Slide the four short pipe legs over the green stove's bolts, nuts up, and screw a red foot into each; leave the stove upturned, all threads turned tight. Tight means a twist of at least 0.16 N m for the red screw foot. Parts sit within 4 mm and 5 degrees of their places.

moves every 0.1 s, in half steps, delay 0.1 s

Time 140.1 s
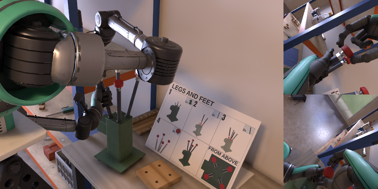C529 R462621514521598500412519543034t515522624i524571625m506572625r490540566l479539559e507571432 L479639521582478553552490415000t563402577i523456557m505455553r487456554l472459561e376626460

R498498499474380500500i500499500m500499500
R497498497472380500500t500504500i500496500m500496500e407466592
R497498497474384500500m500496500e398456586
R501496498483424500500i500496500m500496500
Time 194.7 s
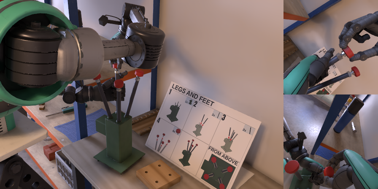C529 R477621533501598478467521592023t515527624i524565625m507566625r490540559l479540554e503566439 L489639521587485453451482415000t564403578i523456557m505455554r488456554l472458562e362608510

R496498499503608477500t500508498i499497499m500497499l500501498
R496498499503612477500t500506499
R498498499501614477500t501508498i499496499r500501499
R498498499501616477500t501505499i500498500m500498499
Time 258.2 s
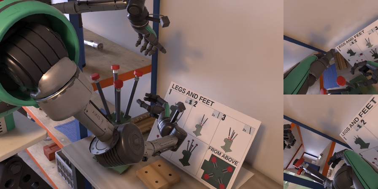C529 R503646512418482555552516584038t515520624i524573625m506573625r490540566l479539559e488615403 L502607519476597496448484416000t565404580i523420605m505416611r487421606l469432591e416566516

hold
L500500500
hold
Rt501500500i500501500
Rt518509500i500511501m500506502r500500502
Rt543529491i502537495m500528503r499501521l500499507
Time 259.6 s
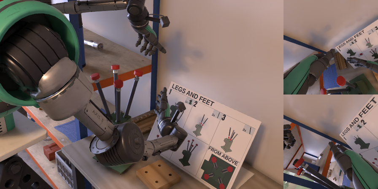C529 R503646512418482555552516584023t562601574i526635604m504643611r483638605l459617591e488615404 L502607519476597496448484416000t565404580i523420605m505416611r487421606l469432591e416566516

Ri498454498m501452501r503451504l507464506
Rt503497502i499474494m500466493r503459496l507462497
Rr501476491l505473492
Rt501498502i500496498m500493496l502488494
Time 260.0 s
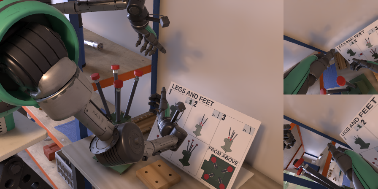C529 R503646512418482555552516584000t564597578i523583607m505588614r487584609l467575595e488615404 L502607519476597496448484416000t565404580i523420605m505416611r487421606l469432591e416566516

Rt500499501i500498498
Ri500499499 Li500500501
Lt508511506i500497507m500499501r500502499
Lt511539525i500489517m500494506r500510495l500504499
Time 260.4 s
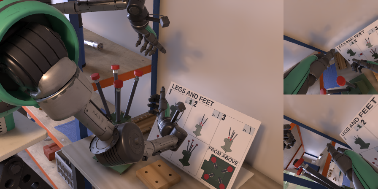C529 R503646512418482555552516584000t564596580i523580605m505584611r486578605l469569591e488615404 L502607519476597496448484416000t565405580i523419606m505416611r487422606l469432591e416566516

Lt493569539i500480517m501487510r501527484l503517492
Lt454587536i501482510m501481511r502532472l507525481
Lt447567518i500492503m501488506r503524470l508523476
Lt458539502i500497500m500492503l508511479
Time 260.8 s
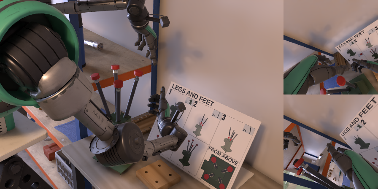C529 R503646512418482555552516584000t564596580i523581605m505584611r486578605l469568591e488615404 L502607519476597496447484416074t546486625i524396625m506398624r489453583l472455577e416566516

Lt481517497i500498500m500497501r501503491
Lt491507498r501501495l502500494
Ll501500498
R498500499 Lt499497501i500503501m500503500
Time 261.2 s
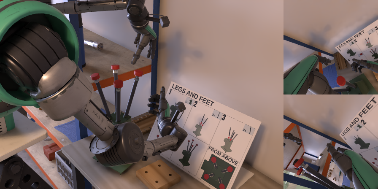C529 R503646512418482555552516584000t564596580i523581605m505584611r486578605l468568591e488615404 L502607519476597496448484416096t516512623i523396625m506393625r490459567l479461560e416566516

R493498501 Lt500492501i500507500m500509500
R484494507501500498500 L498502499t500488501i500511500m500512500
R471488512 Lt500489500i500510499m500512500
R458484518501500498500 L496504499t500488500i500510500m500512500
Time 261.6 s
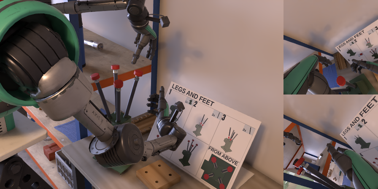C529 R502646513418482555552516584000t564596580i523581605m505584611r486578605l468568591e487615403 L502607519476597496448484416086t515504624i523405626m506402625r490460566l479461560e416566516

R451484519501502498500 L496504499t500487500i500512500m500512500
R451486521 L496506500t500486500i500513500m500512500
R451488521 L497504501501500498500t500488500i500511500m500512500
R453488520 L498506499t500490499i500504499m500505499r500500499l500500499
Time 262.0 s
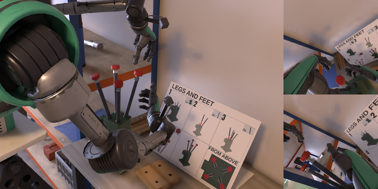C529 R492643517418483555553515583000t564596580i523581605m505584611r486578605l468568591e483618401 L501608519477597496448484416051t515486624i523421625m506420625r490460566l479461560e415566517

R456492517 L496506499t500501500i500501500m500501500l501500500
R461492512e493504495 L496506499498502499500t500499500i500501500m500502500l500500501
R467492506 L496504499t501487498i500508499m500508499r500500499l500500499
R473492502i500492496m500491496r501492496l501494496 L496504499t500499500i500501500m500501500r499500500l499500500
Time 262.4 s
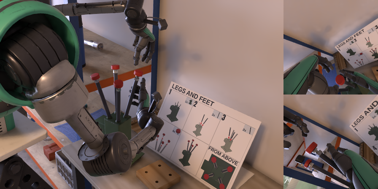C529 R484641520418483555553515583000t564596580i523581605m505584611r486578605l468568591e481619400 L500609519477597496447485417044t515482624i523424625m506423625r490460566l479461560e414567517

R480496501i499487493m500486492r501486492l501490493 L496506499501500498500t500492499i500504500m500504500l500500499
R487498499i499488493m500486492r501487492l501490493 Lt499506501i500497501m500498501r500500501l501500501
R494498500i499489491m500488491r501488491l501491492 L497504501
Ri500491491m500489490r500490490l501496497 L496504500
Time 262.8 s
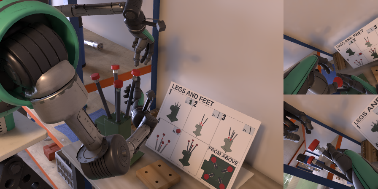C529 R480640520419483555553515583000t564596579i522568598m505571604r487565598l470559585e480620399 L500610519478598496446485417032t515475624i523428625m506428625r490460566l479461559e413568518

Ri500492490m500491489r500492489l500502502 L494506498
Ri500493490m500493489r500494489 L494504498
Ri500494490m500494489r500494489 L496504499501500498500
R496500500i500499500m500493488r500494489 L496504499
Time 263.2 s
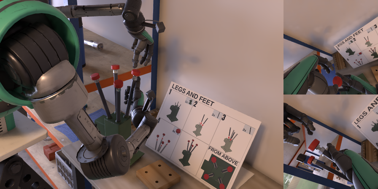C529 R480640520419482555553515583000t564597579i522556585m505557588r488553582l470558585e480620399 L499611519478598496446485417039t515480624i523426626m506426625r490460566l479461560e412569518

Ri500502503m500493488r500500501 L496506499
Ri500500499m500500499r501500500l500498498 L496506500
R497500503i500499498m500500499r500500499 L496506500499500497500
Rm500500499r500499498l500498498 L496504500
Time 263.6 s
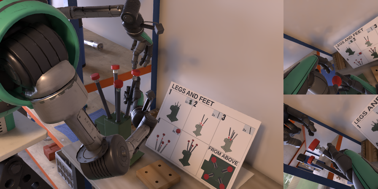C529 R480640520419482555553515583000t564597578i522556584m505551579r488550578l470557584e480620399 L499613519479598497446486417039t515480624i523426626m506426625r490460566l479461560e411570519

Ri500498497r500499498l500498498 L496506500
R497498503i500498496m500499497r500499497l500497497 L496508500
Rm500499497 L496514499
R496498505i500498496m500499496r500499497l500498498 L494518498
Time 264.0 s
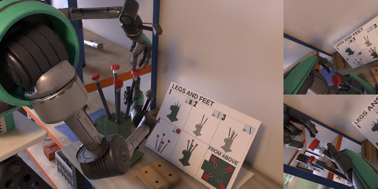C529 R480640521419482555553515583000t564597578i522553582m505549577r488549575l470555581e480620399 L498614519480598496446486417039t515480624i523426626m506426625r490460566l479461560e410571519

Rm500499496r500499497 L494522498
Ri500498496m500499496r500499497l501499499 L494522500
Rm500500496r500499497l501499499 L496518500
Ri500499496m500500496r500499497 L496510500
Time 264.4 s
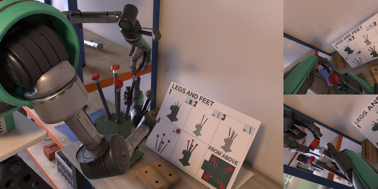C529 R480640521419482556553516583000t564597578i522551579m505548572r488547572l471553580e480620399 L497619518480598496446486417039t515480624i523426626m506426625r490460566l479461560e409573519

R497500501500498496500i500499496m500500496r500500497l500499499 L497504501
Ri500499496m500500496r500500497l500499499 L497502501
Ri500499496m500500496r500500497
Ri500499496m500500496r500500497l500499499
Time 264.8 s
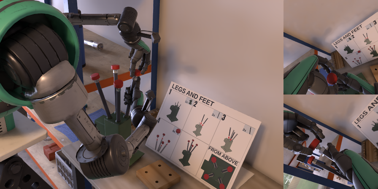C529 R480640521419482555553515583000t564597577i522549576m505547568r488547568l471552579e480620399 L497620518480598496446486417039t515480624i523426626m506426625r490460566l479461560e409573519

Ri500499496m500500497r500500497
Ri500499496m500501497r500500497l500499498
Ri500499496m500501497r500500497
Ri500500496m500501497l500499498 L497498501
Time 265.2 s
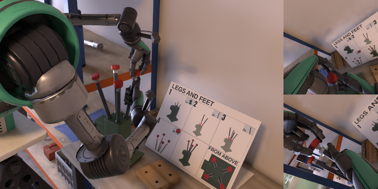C529 R480640521419482555553515583000t564597577i522547571m505547563r488546564l471551578e480620399 L497620518480598496446486417039t515480624i523426626m506426625r490460566l479461560e409573519

Ri500500496m500501497r500500497
Rm500501497
Ri501500497m500501497r500500497l500499498
Ri501500497m500501497
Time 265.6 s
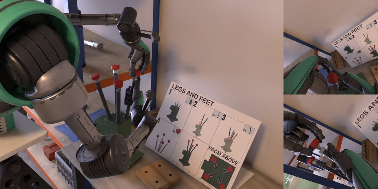C529 R480640521419482555553515583000t564597577i522546568m505548561r488546562l471550577e480620400 L497620518480598496446486417039t515480624i523426626m506426625r490460566l479461560e409573519

Ri500500497m500501497r499500497
Ri500500497m500501497l500499498 L498500499506476500500t500494500i500505500m500505500
Ri500500497m500501497 L500500500514432503500e552494461
Ri500500497m500501497r500501497 L499498497516424504500t500498500i500505500m500505500
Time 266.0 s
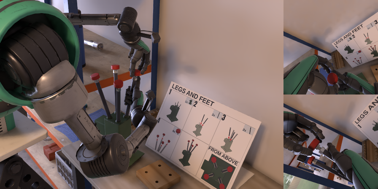C529 R479640521419481555553515584000t564597577i523545564m505547560r487546560l471549575e480620400 L497620519480598496455488411034t514478624i523429626m506429625r490460566l479461560e413573516

Ri500500497m500501497l500499498 L500496496510460502500t501496499i500502499m500501499
Ri500501497m500501497 L497498497498518499500t503482496i499507498m500506498r500500498l500500498
R496500499i500501497m500501497r500501497 L496498499486570497500t504467489i499514496m500513495r500500497l500500497
Ri500501497m500501497l500499498 L495498502478602495500t506459482i498518494m499518492r500500497e426500556
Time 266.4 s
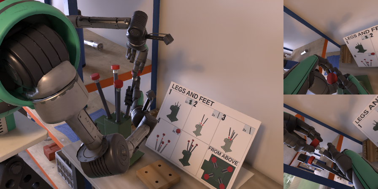C529 R479640521418481554552515584000t564597577i522546562m505547558r487546559l471548573e479620400 L497620518480598496469490405025t515474624i523434624m506433624r490460565l479461559e413573516

Rm500501497 L497498501476614495500r500500497l501500497
Ri500501497m500501497r500501497 L497498501476616495500t503463483i498518494m500518492r500500497
Rm500501497l500499498 L498498499475616492500t500467486i498516495m501515494r500500497l501499498
L499498502475616492500t498472490i498512497m501512496r500500497l500500498
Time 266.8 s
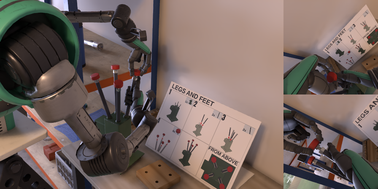C529 R479640522418481554552515584000t564598577i522546561m505546557r488546558l471547572e479619401 L496620518479598496412480456023t518472624i524435624m506435624r490460561l479461555e400574524

Ri501501497m500501497r500501497 L499498502475616492500t497479494i498509498m500508498l500500498
Rl500499498 L500498504474616494500t498489498i500505499m500505499r500500499l500500499
Rm500501497 L501500503474616494500t500499500i500501500m500501500r500500501l500500501
Ri500501497r500501497 L499500502481592494500t500500499i500500499m500500499
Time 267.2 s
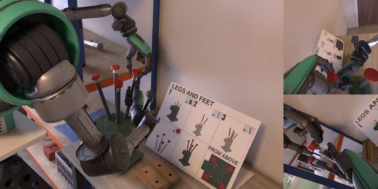C529 R479640522418481554552515584000t564598577i523546560m505546556r488546557l471545571e479619401 L497620518479598496408482536025t518473625i524434625m506434625r491460559l479460553e404575522

Rm500501497l500499498 L500498500490550494500t499501499i500499499m500499499
Ri500501497 L498498499t498501499i500499499m500497499r500500501
Ri500501497m500501497 Lt499502500i500499500m500497500
Rr500501497l500499498 Lt499503500i500498500
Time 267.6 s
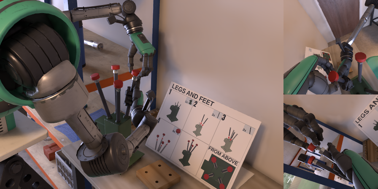C529 R479640521418481554552515584000t564598577i523545558m505545555r488545556l471544569e479620400 L497620518481598496424488564029t518475624i524431625m506432624r491460561l479461555e408574519

hold
Rm500502497 Li499499500
Rl500500498 Lt500501500i499500500
Rr499501497 L497498497
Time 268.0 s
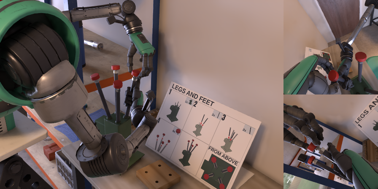C529 R479640521418481554552515584000t564598577i523545557m505545554r488545555l471543568e479620400 L497620518481598496424487564034t517478624i524428625m506431624r491460561l479461555e408574519

Rl500500498 L496498490i500501500
L494498487506476502500e474502517
L495498491514432503500t500501500m500499500r500500501l501500502
Rl500500498 L497496497520398504500t499501500m500498501r500500502l500500502
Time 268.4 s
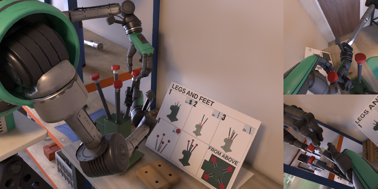C529 R479640521418480554552515584000t564598577i523545557m505545554r487544554l471543566e479620400 L496620517480598497418485555034t517478624i524429625m506431624r491460561l479461555e403575522

L497496497522388505500t498500500r499499503
L499496497522386505500i500499501r499499503l500500502
Rl500500498 L499500497524384505500r500500502
L501498496525382503500m500499500r500500502l500500502
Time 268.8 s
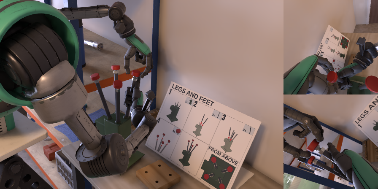C529 R479640521418480555553515584000t564598577i523545557m505545554r487544554l471543565e479620400 L496620517480598496404479479035t516479624i524428625m506429625r490460564l479461558e399574525

L501498496526382504500e561488471
L501498498526382506500t500496500i500506499m500505500l500500501
Rl500500498 L500498500525380508500m500505500
L499496497521404506500i500504500m500504500
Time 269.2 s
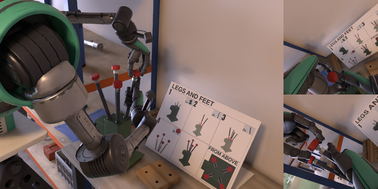C529 R479640521418480554552515584000t564598577i523544557m505545554r487544554l471542564e479620400 L496620517481598496451487414030t516477624i524431625m506431625r490460566l478461559e412572517

Lt500501500i500499500m500499500
L496498499499510502500t501487497i499506498m500506497r500500499l501500499
Rl500500498 L496500500486566498500t503471490i498515495m499514494r500500497l501500497e451496541
L496500500478600495500t504460482i497521492m499520491
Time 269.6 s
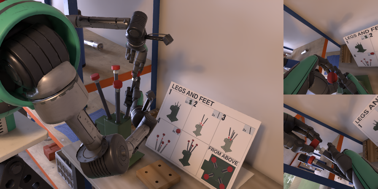C529 R479640521418480554552515584000t564598577i523544557m505545554r487544554l471542563e479620400 L497620516480598496477492403027t515474624i524433625m506433625r490460566l478461559e416573514

Rr500501497 L496498500476614495500i497520493r500500497l501500497
L496500499476616495500t503462483r500500497
L498500499476618495500t502466486i498519494m499517494l500499498e443504529
L498500499474616494500t501471489i499516495m499515495r500500497l500500498
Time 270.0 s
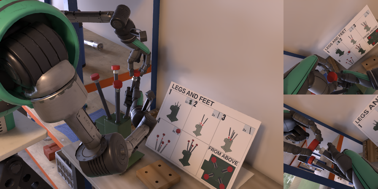C529 R479640521418480554553515584000t564598577i523544556m505545554r487544554l472542562e479620400 L496620516480598497413480454023t517472623i523434625m506434624r490460561l479461555e400573525

L497500501474616494500t500478493i499512497m500511497l500500498
L497500501474616494500t500488497i499506499m501506498r500500499l500500499
L497500501474616494500t500499500i499501500m500501500r500500501l500500501
L498500499479596494500t500501500i499499500m500500499
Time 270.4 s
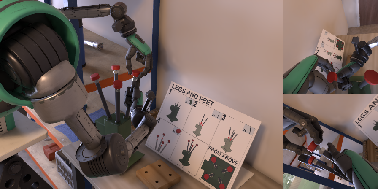C529 R479640521419480555553515584000t564598577i523544556m505545553r487544554l472542562e479620400 L496620516480598497408482533024t517473624i524434625m506434625r490460559l479460553e403574523

L498500499487556495500i499499499m500499499
Rl500500498 Lt499501499i500498499m500498499r500500501
Lt499502500i500498500m500497500
Lt499504499i500497500m500496500
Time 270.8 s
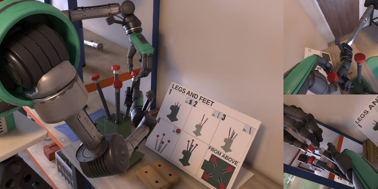C529 R479640521419480555553515584000t564598577i523544556m505545553r487544554l472541562e479620400 L496620517481598496424488564029t517475623i524431625m506432624r490460561l478460554e407574520

L499498497t500503500
Lt500502500m500499500
Lt499501501i500500501m500500501r500500502l500500502
L500498496l500500504
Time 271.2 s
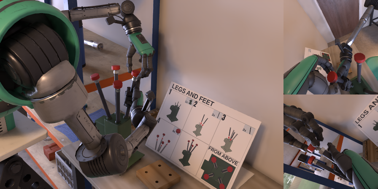C529 R479640521419480555553514584000t564598577i523544556m505545553r487544554l472541561e479620400 L496620516481598496424488564035t517478623i523428625m506429624r490460561l479460554e407574520

Lm501500501r500500502
Lr500500502l501501502
Lt499499500r500500502l500500501
Lr500500502l500500501
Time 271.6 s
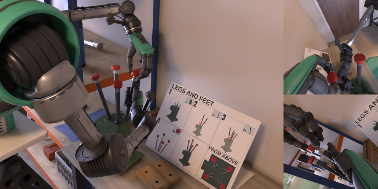C529 R479640521419480555553514584000t564598577i523544556m505545553r487544554l472541561e479620400 L496620516481598496424488564035t516479624i523429626m506429625r490460564l479461559e407574520

L498498499502496501500i500499500
L498498499507460503500r500500501
L497498501516420504500
L496500500522394505500e445492534
L497500497524388505500
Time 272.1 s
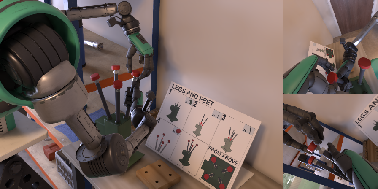C529 R479640521419480555553514584000t564598577i523544556m505545553r487544554l472541561e479620400 L496620516480598496407482532035t515478624i523428626m507429625r490460566l478461559e400574524

L500498496523386503500
L501498496523384503500
L501498498524382505500
L501498498526380506500i500503500m500502500
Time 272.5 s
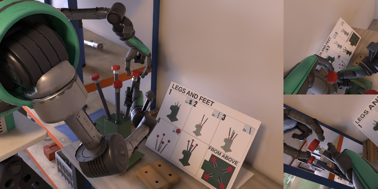C529 R479640521419480555553514584000t564598577i523544556m505545553r487544554l472541561e479620400 L496620516480598495413481454035t515478624i523428626m507429625r490460566l478461559e402572524

L500496500526380506500t500496501i500506500m500505500e580492450
L498498499526382506500
L498496499519418506500t500495500
L497498497507468503500t501493498i500504499m500503499
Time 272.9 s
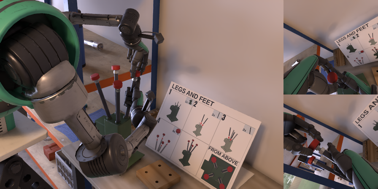C529 R479640521419480555553514584000t564598577i523544556m505545553r487544554l472541561e479620400 L496620516481598495466489407028t515476625i523433626m507432626r490460566l478461559e413571517

L496500499493530501500t502486496i499508498m499507497r500500497l501500498
L496500500484578498500m499508497e442496548
L494498498478606495500t501488497i499508498r500500497l501500497
L494498498476614495500r500500497
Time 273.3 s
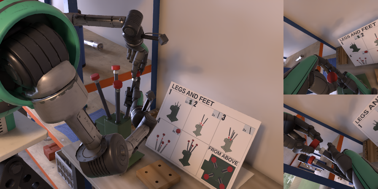C529 R479640521418480554553514584000t564598577i523544556m505545553r487544554l472541561e479620400 L497620516480598496458488410025t516473624i524434626m506434625r490460563l479461558e412571518

L496500499475616497500t499489497r500500497l500500498
L499500497476618495500t499490498r500500497l500500498
L498498499474616494500t498491498i499507498m500506498r500500497l500499498
L496498500474616494500t499492498m500505498l500500498
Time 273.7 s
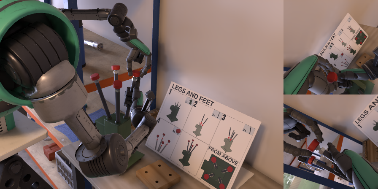C529 R479640521419480555553514584000t564598577i523544556m505545553r487544554l472541561e479620400 L496620516480598497404479480025t516474624i524434626m506434625r491460560l479461554e398573525

L497498501474616494500t500496499i500503499m500502499r500499500l501500500
L498498499474614494500t501500500i500499500m500499500r500500502l500500501
L499498497481584494500t500501500i500499500
L499498497488542497500t500502500i500499500m500498500l500500501
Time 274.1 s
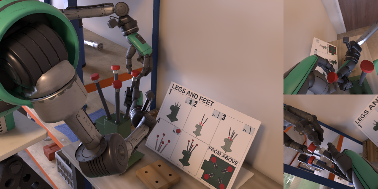C529 R479640521419481555553514584000t564598577i523544556m505545553r487544554l472541561e479620400 L496620516480598497418485556027t517474624i524433626m506432625r491460560l479460554e406574521

Lt499502500i500498500m500498500
Lt499503500i500497500m500497500
Lt500502500i500497500
Lt500501500i500497500r500500501l500501501
